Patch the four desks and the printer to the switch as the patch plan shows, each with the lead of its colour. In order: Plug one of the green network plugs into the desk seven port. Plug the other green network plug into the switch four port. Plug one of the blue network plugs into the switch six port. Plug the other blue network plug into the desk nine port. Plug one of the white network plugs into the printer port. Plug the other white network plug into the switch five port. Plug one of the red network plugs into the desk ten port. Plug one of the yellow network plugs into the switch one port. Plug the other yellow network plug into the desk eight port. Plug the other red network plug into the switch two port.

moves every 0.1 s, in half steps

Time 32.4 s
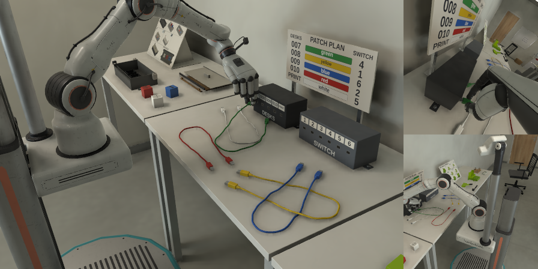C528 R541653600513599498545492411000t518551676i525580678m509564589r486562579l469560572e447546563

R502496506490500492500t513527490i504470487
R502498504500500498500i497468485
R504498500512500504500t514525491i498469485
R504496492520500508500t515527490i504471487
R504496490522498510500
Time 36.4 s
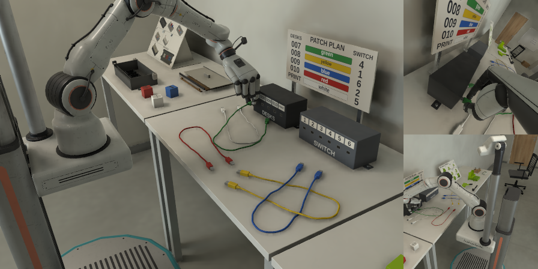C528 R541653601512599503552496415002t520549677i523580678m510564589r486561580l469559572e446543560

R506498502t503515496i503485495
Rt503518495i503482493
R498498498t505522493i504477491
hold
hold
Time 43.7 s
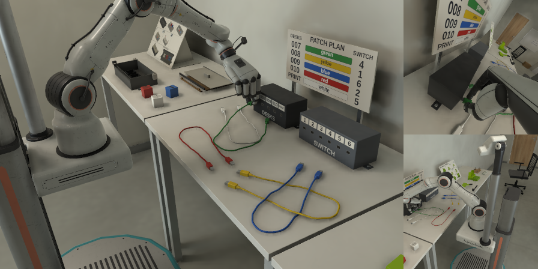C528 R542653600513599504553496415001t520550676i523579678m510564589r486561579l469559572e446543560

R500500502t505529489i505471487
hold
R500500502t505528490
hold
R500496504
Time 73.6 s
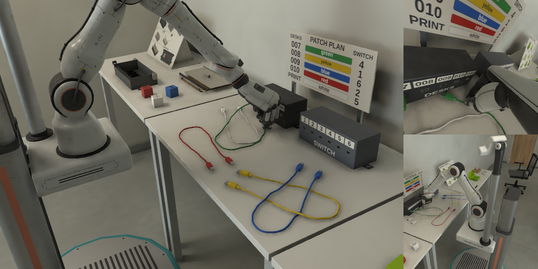C528 R551663564506599513592500460000t522563677i524577679m509562593r486558583l469559575e446529534

R494498464r500501497
R498494456500496500500m500502498r499502498
R500494452t503530487l500500499
R502494450500496500500m500501499r499502499
R504494450
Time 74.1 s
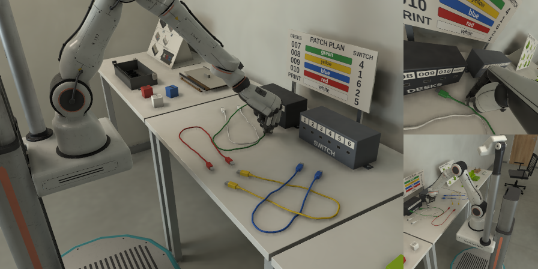C528 R551663553505599513593500463000t522563677i524577679m509564589r485560580l469559572e445527528

R506494448500498500500
R506496450498496500500t500496500i500497499m500500502r500500501l501499502
R506498450498496498500i500498499m500498507r501498506l501498506
R506500454500496498500t500497499m500498510r501497509l501497508
R504502460t500505497i501493498m500499506r500498505l501498505
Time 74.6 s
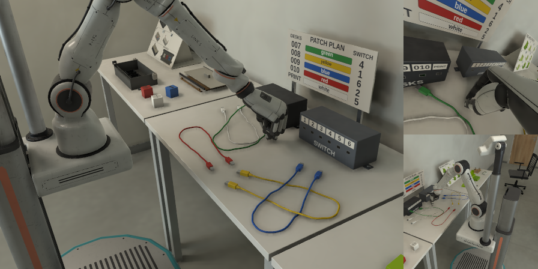C528 R552662540505599513594500467000t522558677i524577679m509562596r486559585l469557577e445526523

R504504470500498500500t500504498i501495499m500500501r500500501l501500501
R502506480
R500502490500498500500t500503499r500500499
hold
hold
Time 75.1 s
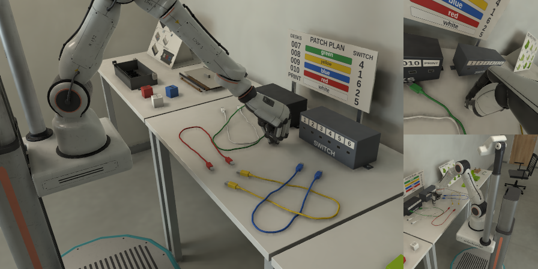C528 R553663535504599513595500469000t521558676i524576679m509562597r486558586l470557578e446526520

hold
R498488506500504498500t500502499i500497499
R498476516500510498500t500496500i499504500m500500503r500500502l501499502
R496470532500514498500t500486500i498517502m500500507r500498504l501498504
R496470544500518500500t500481500i498519501m500500508r500497505l500499506
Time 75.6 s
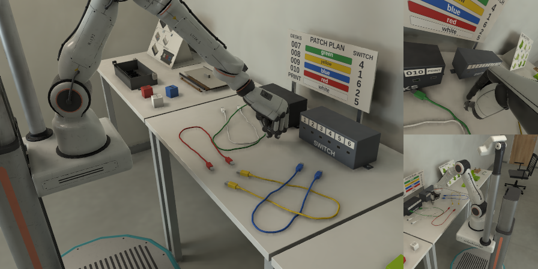C528 R553659540507599513592499461002t521550676i523585680m509562602r486557589l470555581e444525522

R496476556500520500500t500485500i498518501m500500503r500498504l500500503
R496484562500518500500t500493500i499506498m500500502r500500503l500500502
R494494564500518500500i499501498m500500501
R496498566502518502500r499501502
R498504566502516502500t500501500
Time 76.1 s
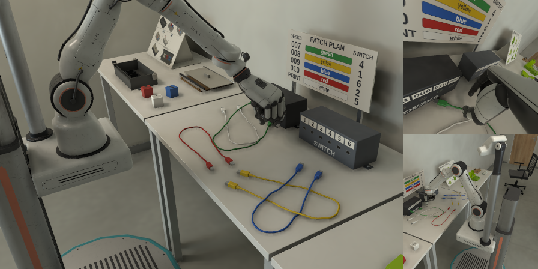C528 R553656557509599512583500445018t521539676i522594678m509562605r486556593l470555584e443526531

R498510562502514500500
R498518554502510500500
R500522542500506500500
R504522528
R504516516
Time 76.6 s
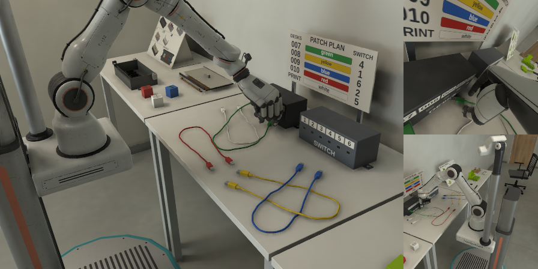C528 R553662569509599512579500439017t521540676i522594678m509562605r485557594l470555584e447532540

R500508504
hold
hold
R500500498
R500502498
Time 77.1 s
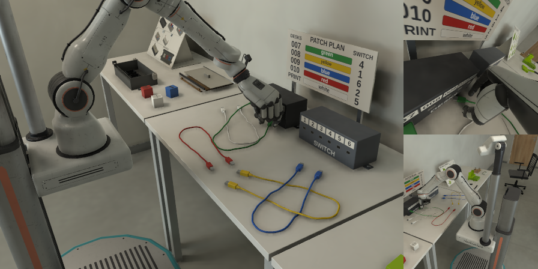C528 R554663569510599512579500439017t521540676i522594678m509562605r485557594l470555584e448533540

R498502500
R498502500
R498502500
R500504498t500501501
Ri500500501
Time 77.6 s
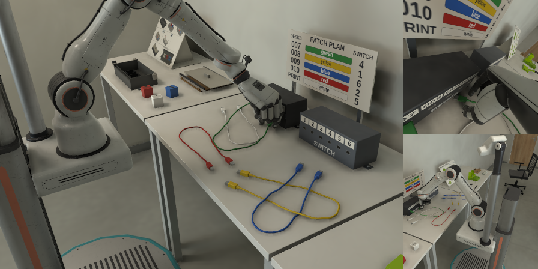C528 R554664570510599512579500439017t521540677i522594678m509562605r485557594l470555584e449533541

R498502498m499500500
R498500498
hold
Ri500499499
hold
Ri500499499
Rt499500499
Rt500505499i501498500
Rt500505500m499500500
Rt500504500
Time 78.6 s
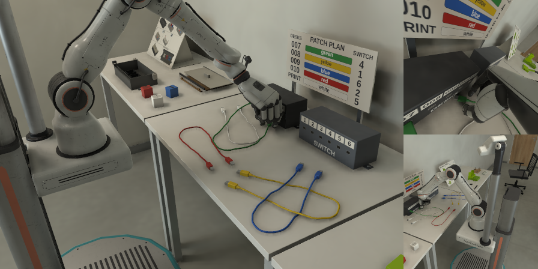C528 R553664570509599512579500439011t522544677i523592678m508562605r485557594l470555584e449533540

Rt500503500i500498500
Rt500504500
Ri501498500
Rt500504500i501497500
Rt500505500m499500500
Ri500497501
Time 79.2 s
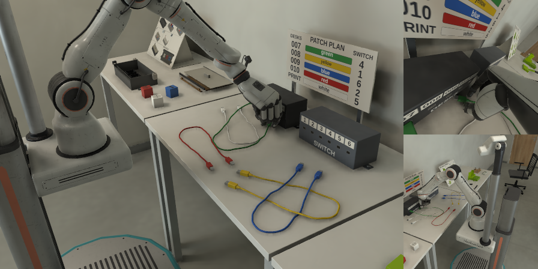C528 R553664569509599512579500439005t522549677i525588678m507562605r485557594l470555584e449533540

Rt499505500i500497500
Rt499505500i500496500
Rt499505500i500494500
Rt500505500m501500500
Ri499499499
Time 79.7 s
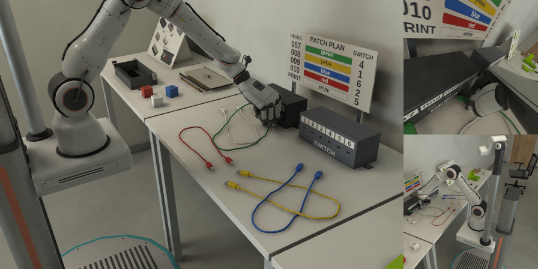C528 R553664570510599512579500439000t521554677i525584679m507562605r485557594l470555584e449533540

Rt501506497i500494497m501500499r500501499
Rt501513495i501488495m501500496r500501496l501501497
Rt502519493i502481494m501500495l501501496
Rt502515495i501484495m501500495r500500496
Rt503512496i500488496m501500496r500500496l501501496
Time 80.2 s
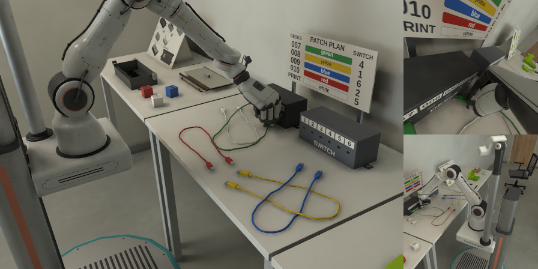C528 R553664569510599512579500439000t519559675i524579677m509562600r486557590l470556581e449533540

Rt503507498i500493498m500500496r500501496
Rt503503499i500497499m500500496r500501496l500501497
Rm500500496r500501497l500501498
Rr500502498
R498500498
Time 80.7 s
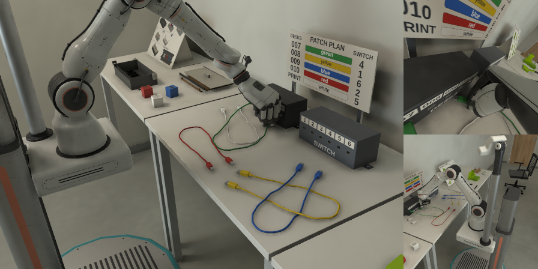C528 R553664569510599512579500439000t518558676i523579677m509562595r486558585l469558577e449533540

R498500492m500500499r500501499l501500499
R496498486t503505499
R494498478
R496498472500498502500
R498498468
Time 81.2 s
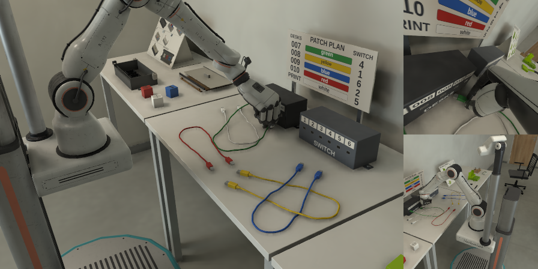C528 R553664565509599512580500440000t520558676i523579677m509563594r486559584l470558576e448532538

R500498464500498500500
R502498464
R502498466500498500500
R502498466m500500501r499500501l500499501
R504498468498498500500
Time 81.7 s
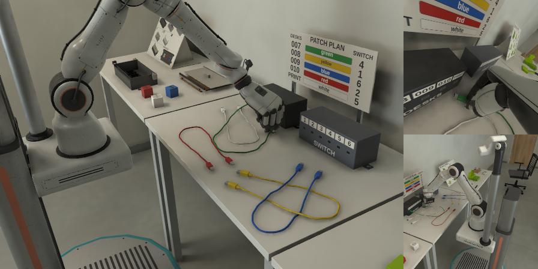C528 R553664556508599512581500441000t520558676i523579677m509563594r486559584l470558576e448530534

R504498470498498500500m500500502
R504498474500498500500r500500501l501500501
R502498478500498500500
R502498484
R500498494500498500500m500500499r500500499l501500500
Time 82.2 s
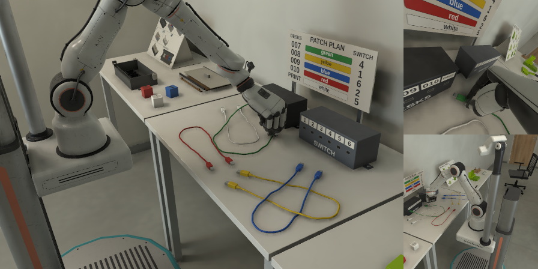C528 R555664550508599512582500443000t521560675i523577677m509563596r486559585l469557577e448530531

hold
Rl500500499
Rm500500499r500501499
Rt501501500
Rt500493501i499505501m500499502r500500502l501500502
R498498498t500481501i498515501m500500503r500501505l500500504
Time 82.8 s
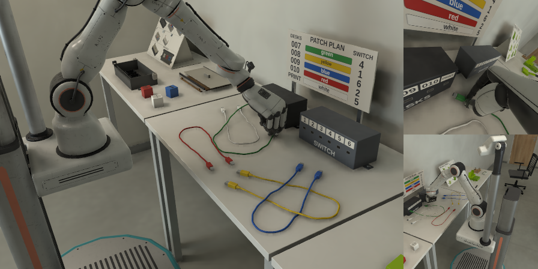C528 R555664550508599512583500444000t521558676i523579677m509562596r486559585l469557578e448530531

R498496498t500478501i498520501m500497507r500498509l500500505
Rt500481501m500498506l500500504
R498494500m499499505
R498494500t500496500m499501503l501499502
R500494500
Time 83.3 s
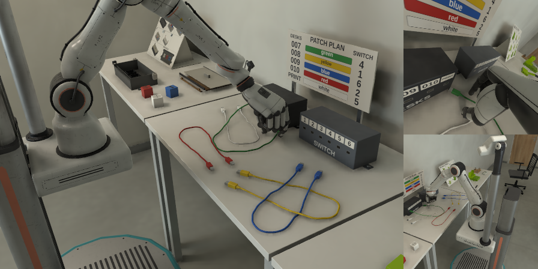C528 R554663550508599512583500444022t521536677i522597678m509561604r486557593l469557583e447529531

R500494498m500501502
Rl501499501
hold
hold
R502496504498502500500
R508494512
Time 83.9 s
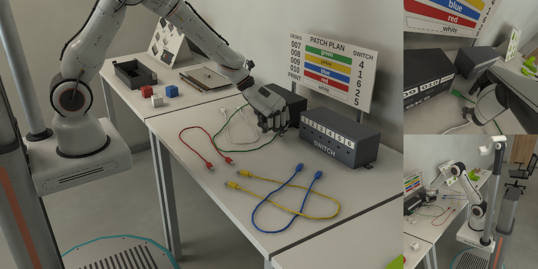C528 R555662550508599511582500443023t521536677i521598678m509561605r486557594l470555584e447529531

R516496520500502500500
R522500522
R524500522500502500500
R520500522
R514500516
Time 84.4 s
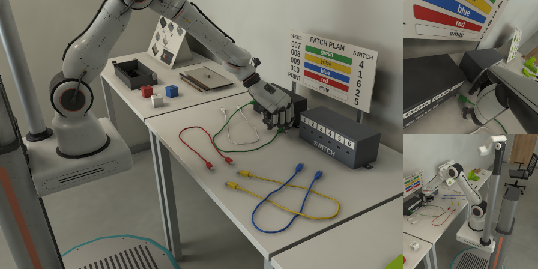C528 R561662556507599511581500442023t521536677i521598678m509561605r486557594l470555584e451533534

R510502510
R504500506502502498500
hold
hold
hold
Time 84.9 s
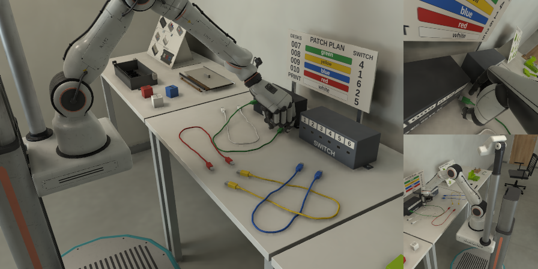C528 R562663558508599512581500441023t521536677i521598678m509561605r486557594l470555584e452534535

hold
R500500498
R498502498498502500500
R498504498
R498504500
hold
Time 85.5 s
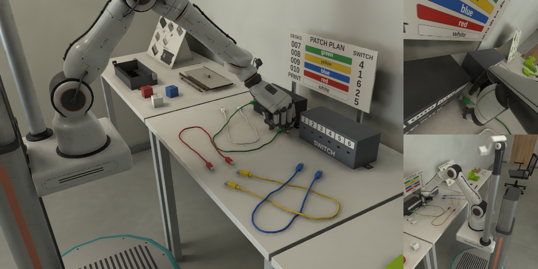C528 R562664558508599511580500440023t521536677i521598678m509561605r486557594l470555584e453535536

R498502500
R498504498
R498498498
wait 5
Rt500501500
Rt500505500i500496500
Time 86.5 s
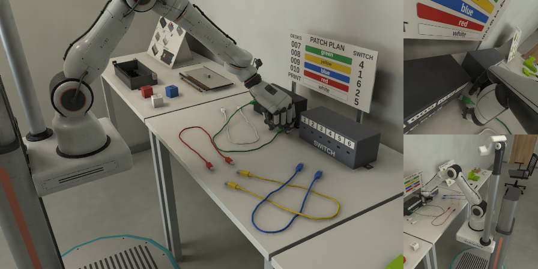C528 R562664558508599511580500440022t521536676i521598678m509561605r486557594l470555584e453535536

hold
R500500500t500504500i500496500
Rt500504500i500496500
Rt500504500i500496500
R498500498t500504500i500495500
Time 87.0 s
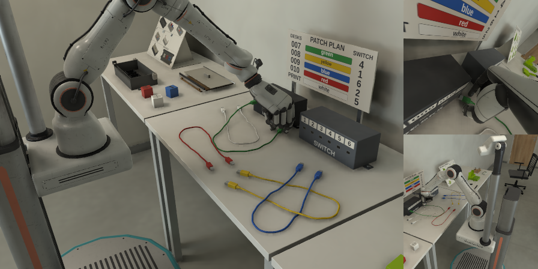C528 R562664558508599511580500440013t521543677i522592678m509561605r486557594l470555584e453535536

Rt500504500i500495500
Rt500504500i500495500
Rt500504500i500495500
Rt500505500i500495500
Rt500505500i501495500
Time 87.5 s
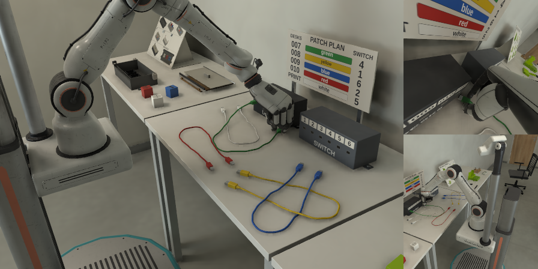C528 R562664558508599511580500440004t522548677i522584678m509562605r486557594l470555584e453535536

Rt500505500i501495500
Rt500505500i501494500
Rt500508497i501492497m500500499r500500499
Rt502519493i503482493m500500496r500500496l500501497
Rt503529488i505473487m500499495l501500496
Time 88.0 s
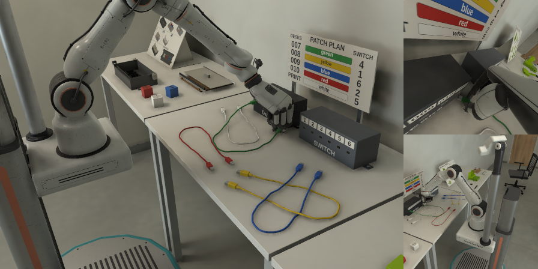C528 R562664558508599511580500440000t522551676i523581678m509562603r486557591l470556582e453535536

Rt503530489i505473488m500500495r500500496l501501496
Ri504472488m500500495r500500496l501501496
Rm500500496r500500496
Rt505527489i495472487m500500496r500501496l500501497
Rt512519493i488480490m500500496r500501496l500501497
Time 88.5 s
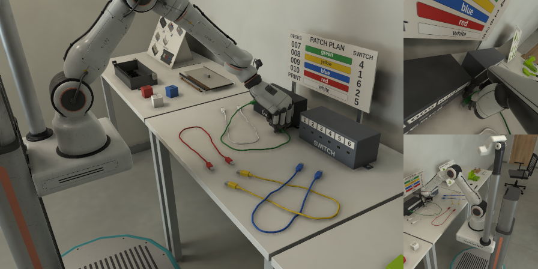C528 R562664558508599511580500440000t510561672i535576677m509562596r486558585l470557577e453535536

Rt511508498i487490496m500500496r500501496l500501497
Rt514509498m500500496r499501496l500501497
Rt514510498i498490496m500501496r499501496l500501497
Rt512515496i501485494r499501497
Rt509520494i502482493m500502498r500502498l500501499
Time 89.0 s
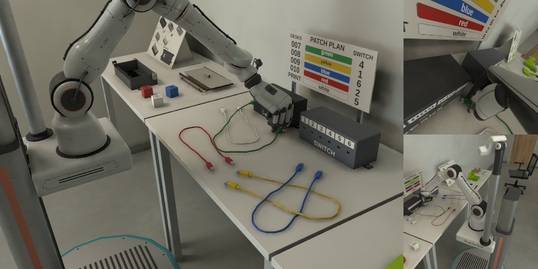C528 R562664558508599511580500440000t512552675i524580678m509563590r486559580l469559572e453535536

Rt507517495i502484494m500502498l500501499
Rt507520494i503481493m500501499r500502499
R498498498t507520494
Rt507522493i503479492
Rt506522493
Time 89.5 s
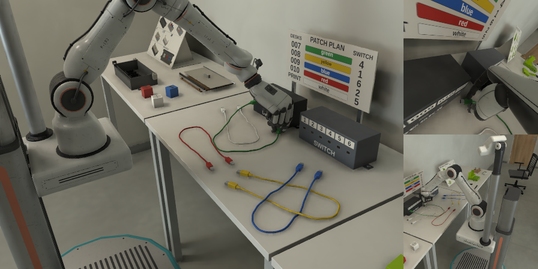C528 R562664557508599511580500440000t510553675i526579678m509564589r486561579l469560572e453535536

hold
Rt508520494
hold
hold
Rt509517495i500483493
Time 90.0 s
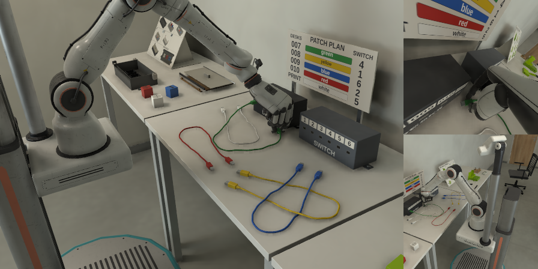C528 R562664558508599511580500440000t507555674i526578678m509564589r486561579l469560572e453535536

Rt508514496i500485494
Rt508512497i500486495
Rt509512497i501487495
Rt510511498i501488496
Rt511508499i501491497
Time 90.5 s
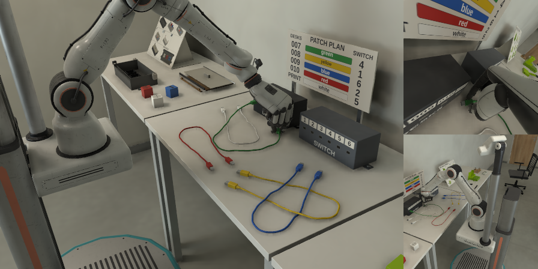C528 R562664558508599511580500440000t507553674i524578678m509564589r486561579l469560572e453535536

Rt511505500i500494498
Rt510507500i500494498
Rt509508499i500494498
hold
hold
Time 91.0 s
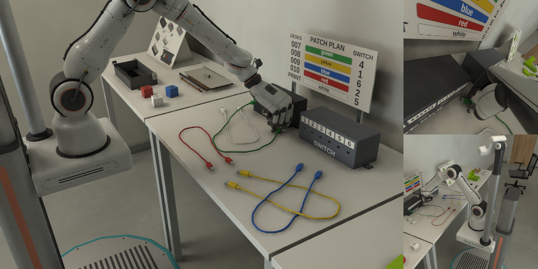C528 R562664557508599511580500440000t512551676i523580678m509564589r486561579l469560572e453535536

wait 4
Rl501499501
hold
Rt505507498i501494498
Rt502503499i500498499l500501500
Rt500499500i500501500
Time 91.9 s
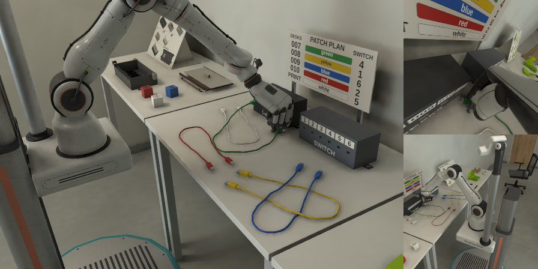C528 R562664558508599511580500440001t513550676i524581678m509564589r486561579l469559572e453535536

Rt500499500
Rt500498500i500501500
Rt500497500i500502500
Rt501494500i499505499m500499502r500499501l500499501
Rt505489501i498511500m500498507r500498506l501497506
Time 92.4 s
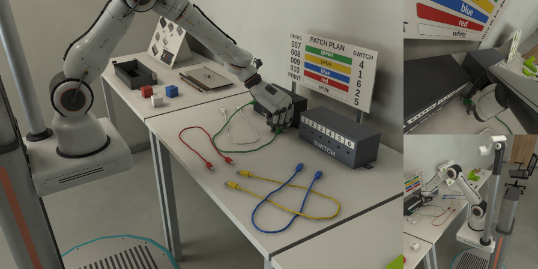C528 R562664558508599511580500440005t512547676i523584678m509564589r486561579l468560572e453535536

Rt508483501i498514500m500499505r500498505l501498504
Rt510485500i499510500m500499510r500498509l501499506
Rm500500506l500500502
Rt504498500m500501506r500500505l501497505
Rt499504500m500500503r500500503l501498504
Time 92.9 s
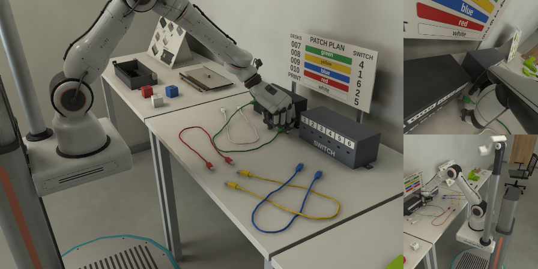C528 R562664558508599511580500440029t524530676i522598678m509562600r486558590l469557579e453535536

R498496500t498505501m500500503r500500503l501498504
R498494500t498504500m500500503r500500503l501500503
Rm500500503r500499502
R500496498
R500496498
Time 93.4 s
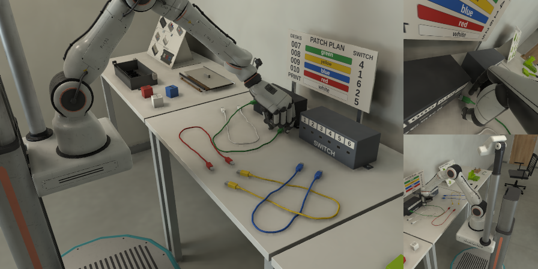C528 R562663558508599511580500440024t522535676i522598678m509562605r486557594l470555584e452535536

R498494498
hold
hold
R500498500
hold
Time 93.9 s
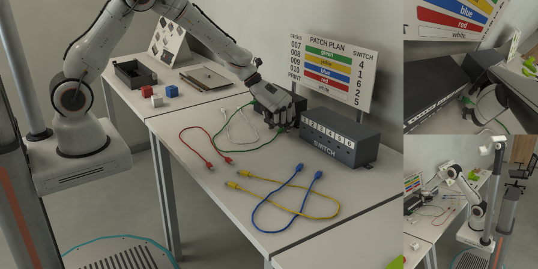C528 R562663558508599511580500440023t522535676i522598678m509562605r486557594l470555584e452534535

hold
hold
R500500498502498500500
R502502496
R502502496502498500500
R500502498
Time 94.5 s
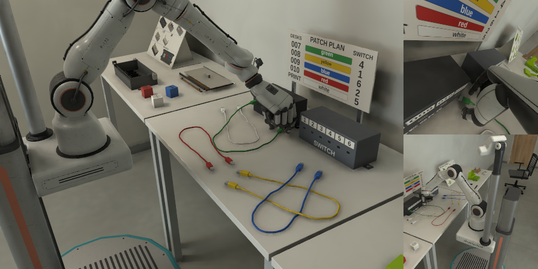C528 R563663557508599512581501442023t522535676i522598678m509562605r486557594l470555584e453535535

R498502498500498500500
R498502498
R498504500
R498504500
R498498498t500501500i500498500
Rt500505499i500494499m500500498r500501498l500501498
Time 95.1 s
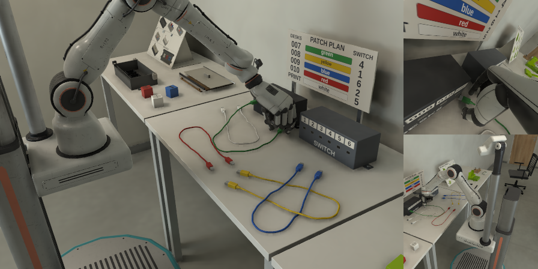C528 R562664557508599512582501442023t522536676i522597678m509562605r486557594l470555584e453535535

Rt501509498i501491498m500499495r500500496l501500496
Rt501509498i501491498r500500496l501501496
Rm500500495r500500496l501501496
Rt500503500m500500495r500500496l501501496
R500498500t499496502i499503502m499501506r500500505l500499505
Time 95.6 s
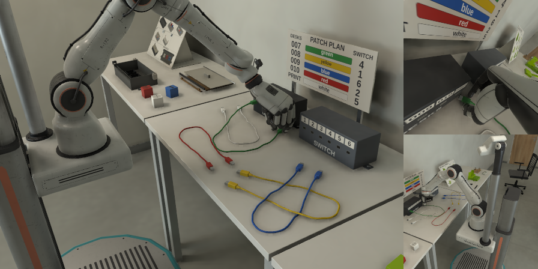C528 R562664557508599512581500442008t523545674i523587676m509561597r486557587l471557578e453535535

Rt499497502
R498500500t499499502i499502502
Rt499503501i499497501
Rt500505500i500496500
Rt499506500i500493500
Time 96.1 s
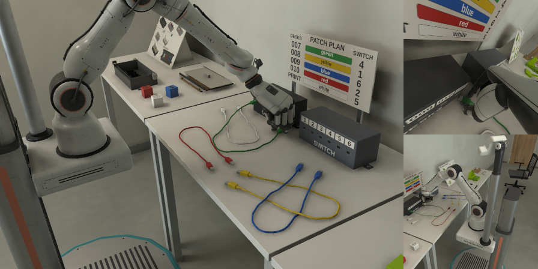C528 R562664557508599512582500442008t522545677i522588679m509562605r486557594l470555585e453535535

Rt500505500i501493500
Rt500504500i501494500
Rt500505500i501493500
Rt500501500i500497499
Rt501508498i501490497m500500498r500500498l500500498
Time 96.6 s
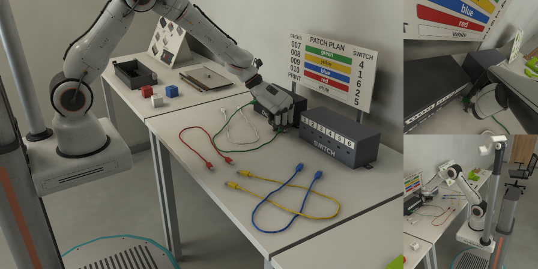C528 R562664557508599512581500442002t521549677i523582679m508562605r486557594l470555585e453535535

Rt501516494i502483493m500499495r500500496l500500496
Rt502522492i504478491r500500496l501500496
Ri504479492m500500495r500500496l501501496
Rm500500495r500500496l501501496
Rr499500496
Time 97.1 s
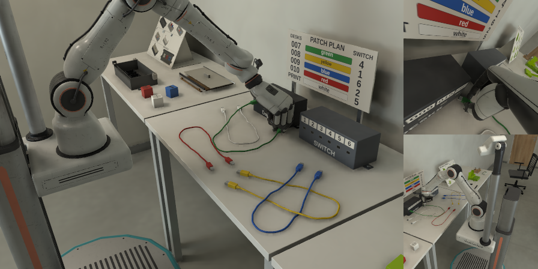C528 R562664557508599512581501442000t522550676i524580678m509562598r486557588l470556578e453535535

Ri503479492m500500496r499501496l500501497
Rm501500496r500501496l500501497
hold
R498498496m500500496r500501496l500501497
R494496490
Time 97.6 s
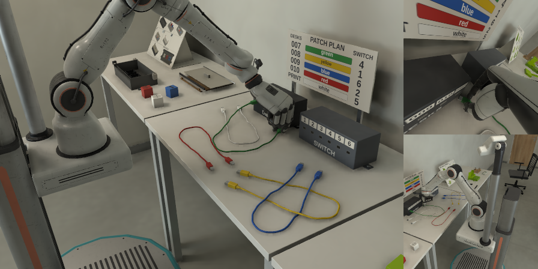C528 R562664557508599512582501442000t521550676i523580678m509562592r486558582l470558574e453535535

R490492486m500501497r499501497l500501498
R490490486
R490484484t502516495i502484494m500502498r499502499l500501499
R490474478t501510497i501491497m500501498r500502499
R488456470500502500500r500502499
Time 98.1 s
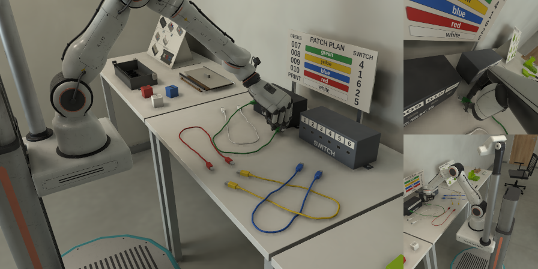C528 R560659552508599512581500442001t521550676i523581678m509564589r486560580l469559572e450531532

R486438462500504500500i501490497r500502499
R492430450500510500500t501511497i501489496
R504432434500518500500t502513496i502486495
R518444424500526500500t502515496i503484495
R528460414498532500500t502518494i503483494
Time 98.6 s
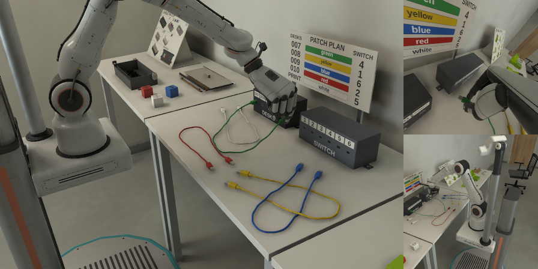C528 R561643536511599511571500430001t522550676i523581678m510564589r486561579l469559572e442525526

R532478410498534500500t502520494i503481493
R538492408498536498500t502521493i503478492
R544506412498536498500
R548520418498536498500
R552530430498532498500
